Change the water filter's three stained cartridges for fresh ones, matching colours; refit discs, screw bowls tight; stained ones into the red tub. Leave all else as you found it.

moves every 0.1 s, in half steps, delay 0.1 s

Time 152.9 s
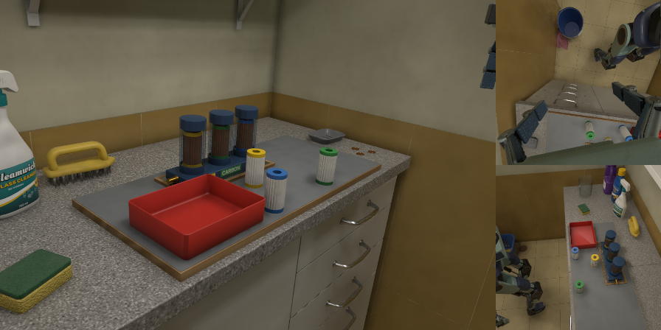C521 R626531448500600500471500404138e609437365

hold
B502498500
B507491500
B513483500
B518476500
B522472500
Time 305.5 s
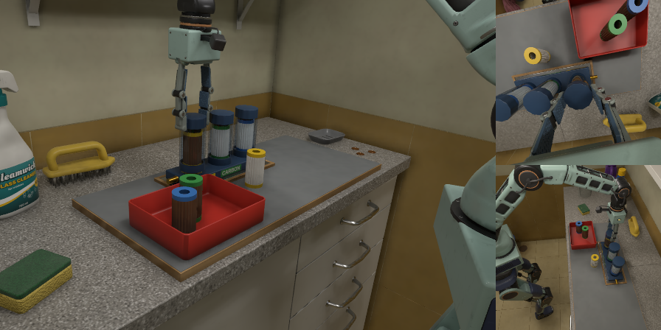C521 R475557461498600500449499414057e544462410

R503500497501388496500
R503500497501386498500
R503500497499388498500
R504500499499386498500
R504500499499388498500
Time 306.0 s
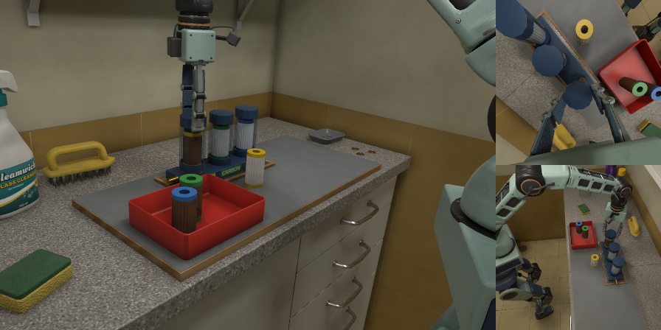C521 R475557461500600500552500414057e547463415

R504500499498386499500
R504500499498388499500
R504500499498388499500
R502498499498388499500
R502496499498386499500
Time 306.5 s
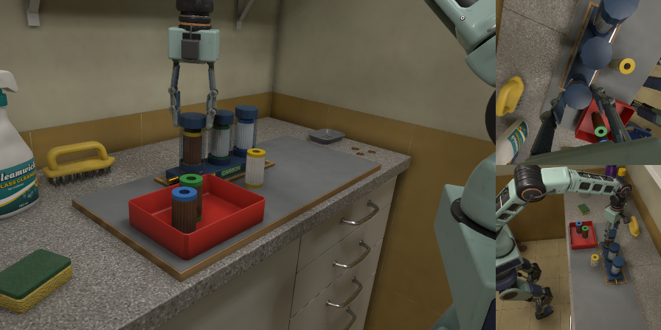C521 R475557461499600501600501494057e551465420

R502494499499390498500e513516525
R502494499499406498500
R502496499499430498500
R500498500499462498500
R500500500500488500500
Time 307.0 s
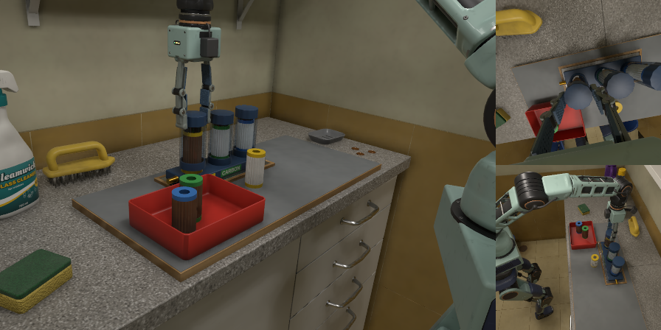C521 R476556461500600500557500582057e555468426

hold
hold
R500474500
R500448500
R499424498
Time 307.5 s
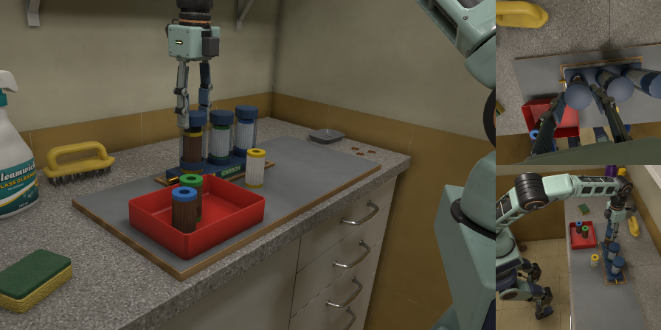C521 R476554461500600500553500585057e555467426

R499410498
R498400501
R498402499500502500500
R489418489500512500500
R476438473499524498500
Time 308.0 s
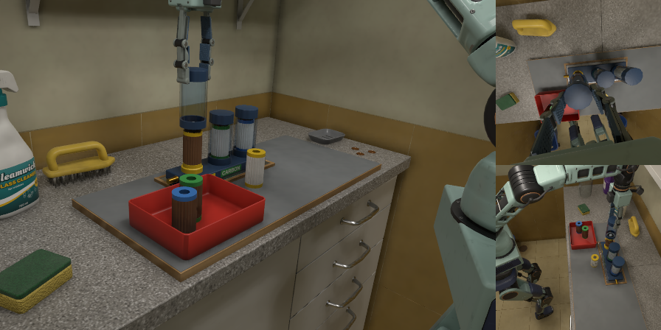C521 R476530461499600500553500585057e554463421

R464468460499534498500
R458500451500540500500
R454532446502552499500
R455556448502562499500
R461576457501564502500
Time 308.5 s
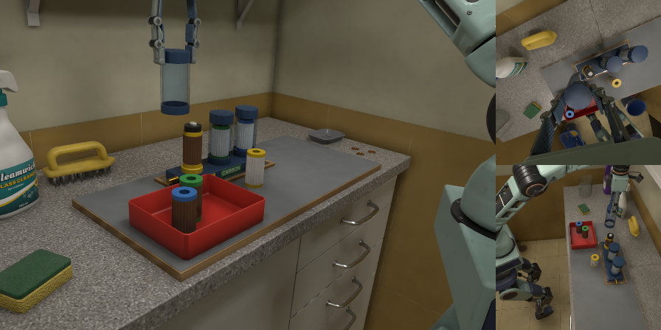C521 R467523451500600500575500566057e546464415

R471584469501566502500
R479588475501566502500
R479594475501564502500
R479592477501556502500
R482584478500544500500
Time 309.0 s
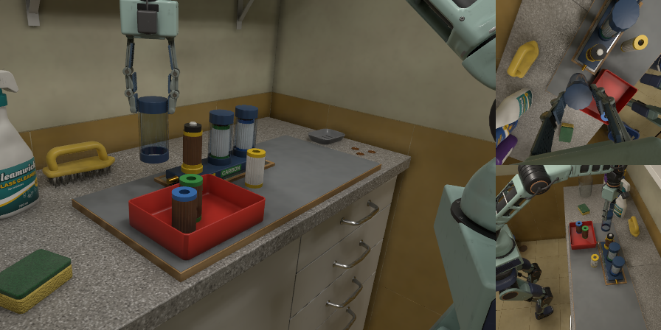C521 R458545441500600500600500510057e540466412

R488568487500526500500
R496552495501512502500
R502528499501504502500
R502512501
R500506500
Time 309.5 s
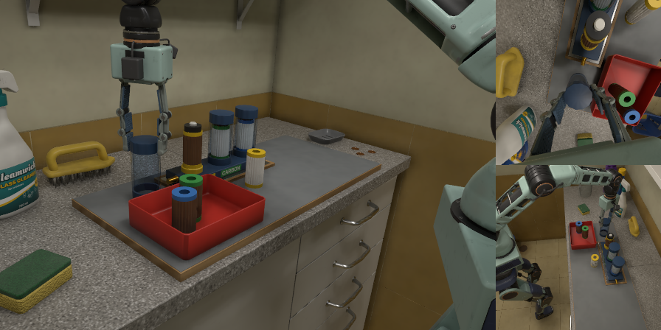C521 R455565437500600500598500481057e536470412

R500504500500500500515
hold
R500500500
hold
hold
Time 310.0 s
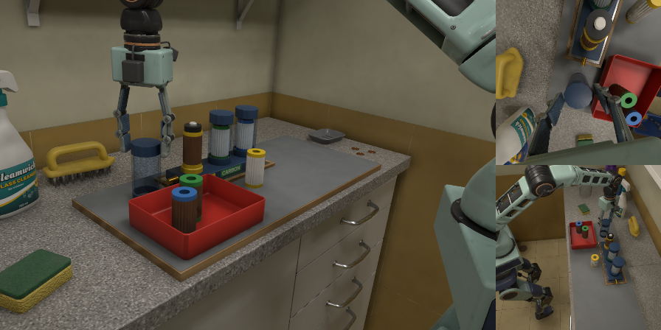C521 R455566437500600500598500480072e536471412

hold
R500478500
R501454502499500498484
R506438507500506500500e512484499
R512436515500514500500e519480501
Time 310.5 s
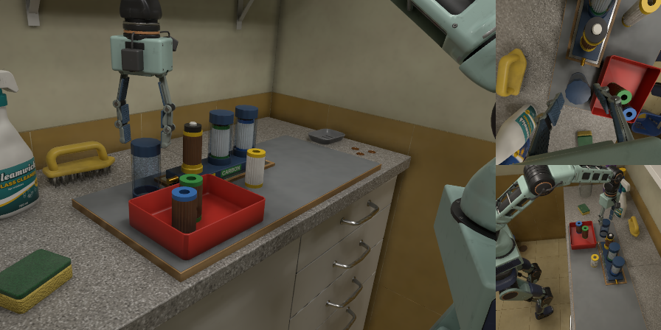C521 R455561437500600500598500481071e537470412

R533446537500524500500
R548464553500532500500
R555470564500538500500
R557474565500540500500
R554490560500536500500
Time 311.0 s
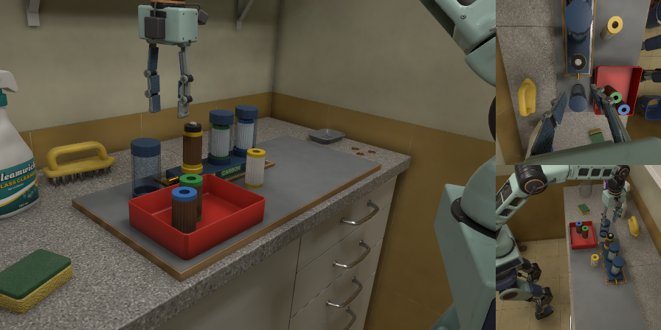C521 R466547450500600500589501454056e544463413

R545510552499530498500
R531536537499524498500
R518554522500516500500
R509550510500508500500
R503536503500502500475
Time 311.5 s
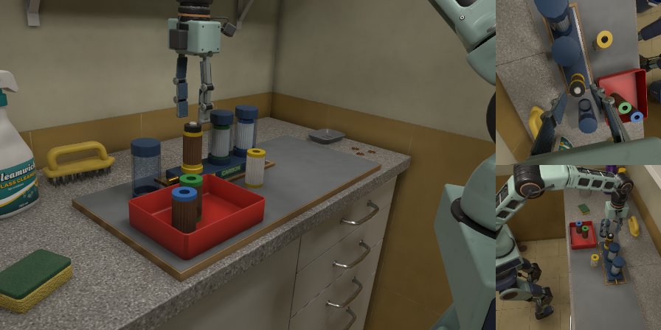C521 R476554460500600500576500435056e549463417

R500518500502500499500
hold
R500500500
hold
hold
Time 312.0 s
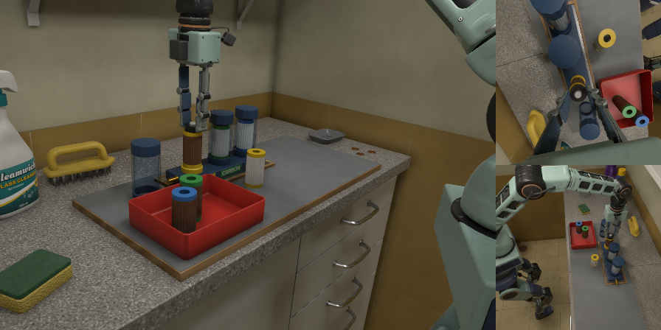C521 R475558461500600500575500434037e549464418

R502500499500500500493
R502500499500500500504
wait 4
R500476500
R503452497
R514438490
R529440484
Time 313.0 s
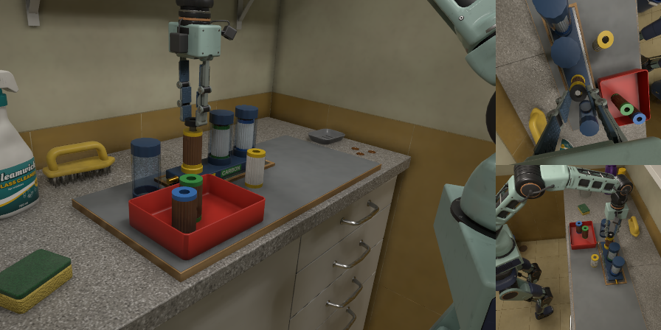C521 R476553460500600500575500434037e549462417

R545464475
R556496468
R563532466
R563558466
R554574471
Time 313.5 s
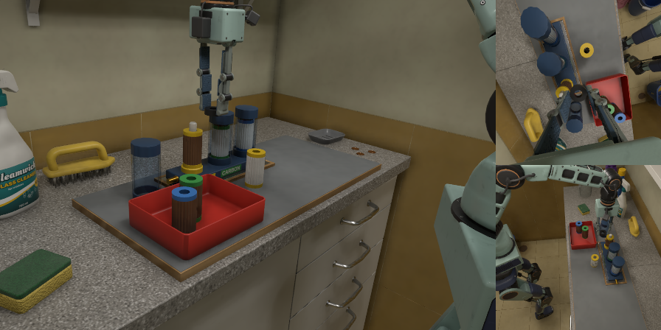C521 R488548453500600501575501434037e560451409

R545580475
R536586480
R534592480
R535594482
R531584483
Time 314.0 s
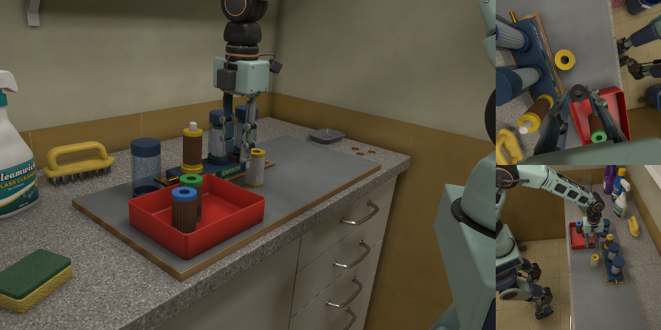C521 R500568447500600500575500434037e562450410

R518568489
R507552496
R500530500
R500516500
R500506500
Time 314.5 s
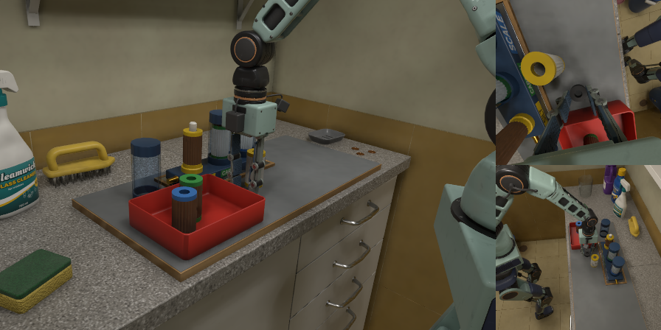C521 R505588444500600500575500434037e559455414

R500504500500500500517
hold
hold
hold
hold
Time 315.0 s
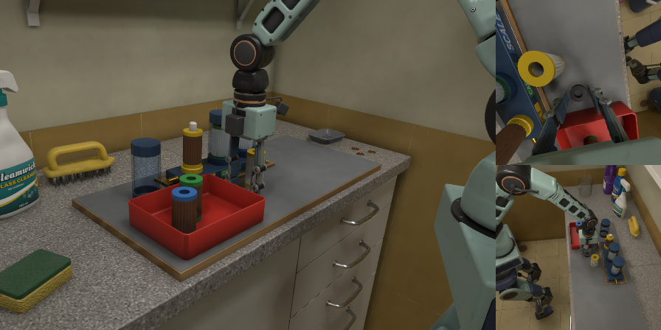C521 R505589444500600500575500434054e558456415

hold
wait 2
R500476500e516492498
R498448501500500500508e526480489
R491424507e525474479
R480412510e520476476
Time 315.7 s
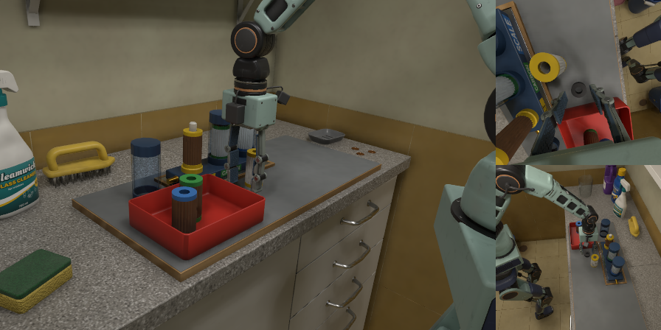C521 R505582444500600500575500434058e561453414

R475404513e516478477
R475404513e513482478
R472412518
R462424521
R444438530
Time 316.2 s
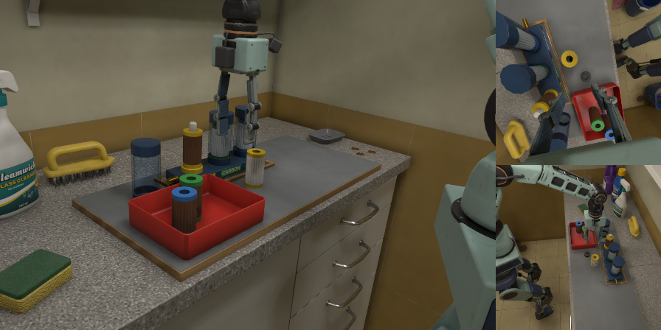C521 R497556449500600501575500434062e565448407

R430448538
R428468540
R432486539
R443516532
R457546524
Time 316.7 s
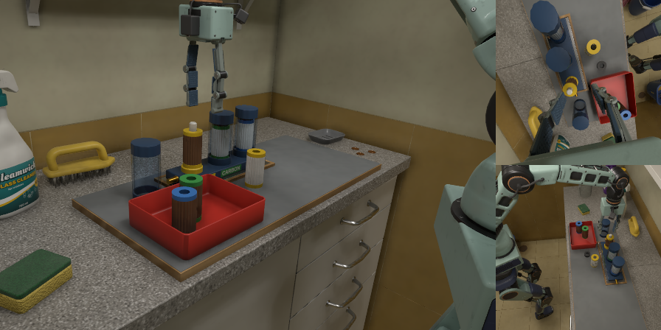C521 R480546458500600500575500434062e555457414

R477570515
R493578504
R500564500
R500542500
R502522499
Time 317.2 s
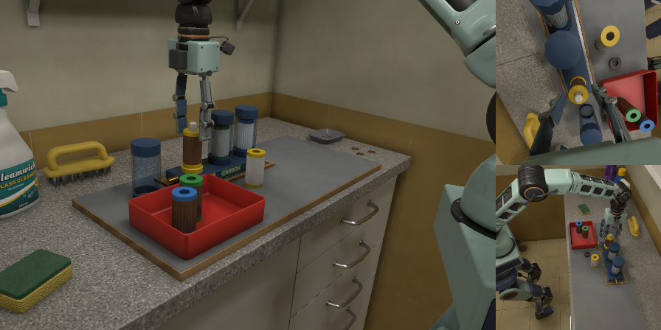C521 R475563461500600500575500434062e548466419

hold
hold
R500500500500500500474
hold
hold
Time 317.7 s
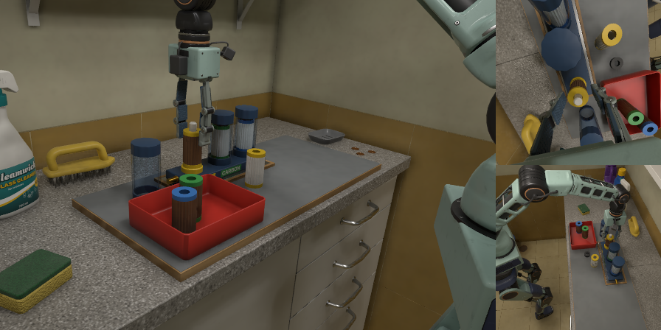C521 R475565461500600500575500434060e547466419

hold
hold
hold
R500500500500500500494
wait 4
R500474500
R500444500
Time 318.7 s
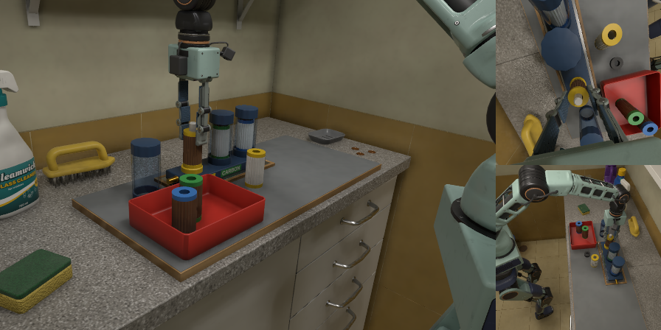C521 R475565461500600500575500434041e547466419

R500414500
R500400500
R498396501
R501404496500502500500
R512426474
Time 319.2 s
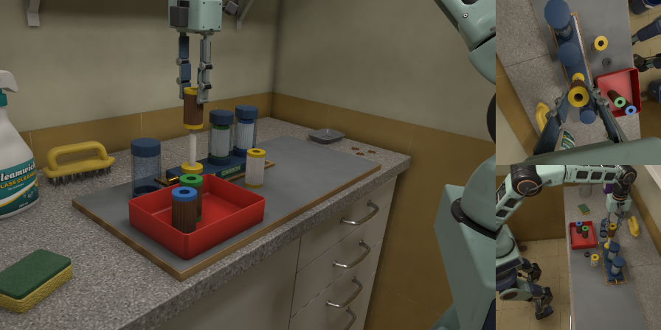C521 R475540461500600500575500434041e550461415

R526452449500504500500
R534492435500506500500
R537526430498506499500
R540550425498508499500
R543558422500510500500
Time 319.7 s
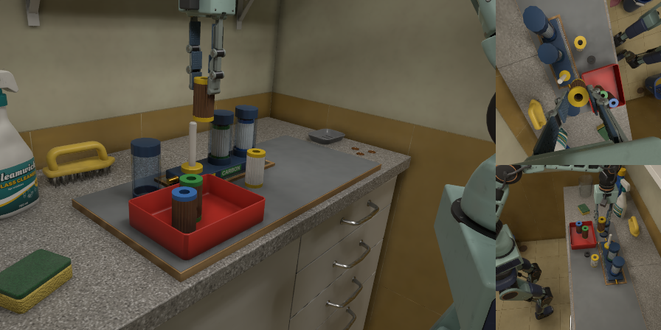C521 R482535447500600500573500431041e558450406

R542560418500510500500
R540560420498508499500
R540562425498506499500
R534558435500506500500
R522550459
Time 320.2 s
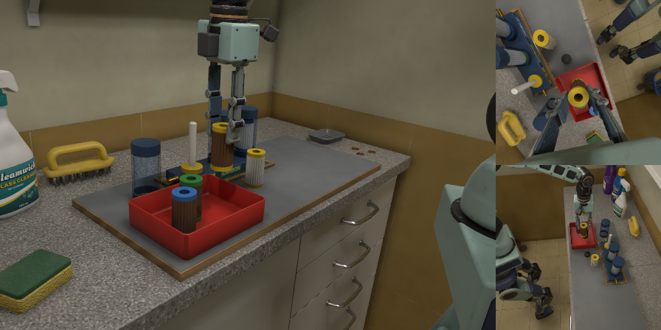C521 R493552426500600500567500426041e566442395

R509542481
R501524496498500499500
hold
hold
hold
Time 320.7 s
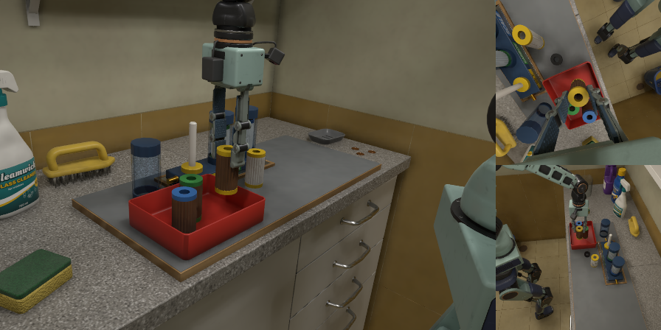C521 R496560420500600500566500424041e565442394

hold
R502516501
R502532501
R500544500
R498546499e484516523
R499542498
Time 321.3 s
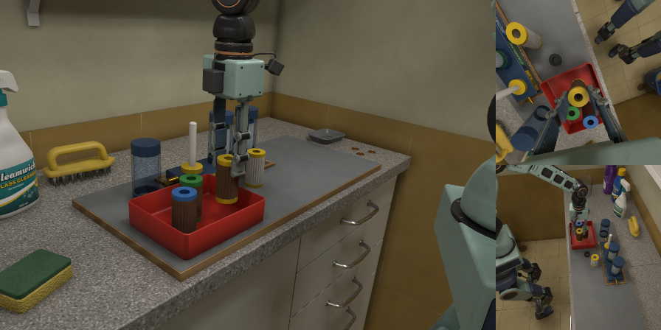C521 R496566420500600500565500424041e562444396

R500532500
R500520500
R500512500
R500506500
R500504500500500500517
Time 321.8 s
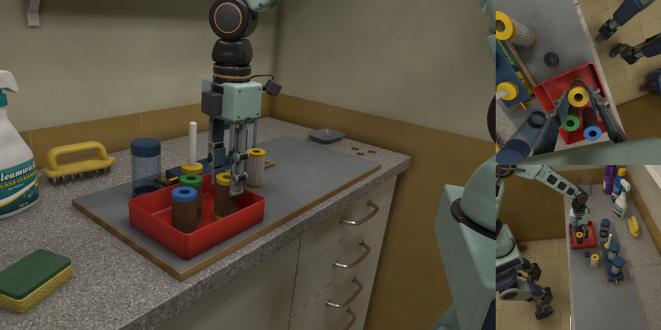C521 R496574420500600500566500424041e559447400

hold
hold
hold
hold
hold
R500474500
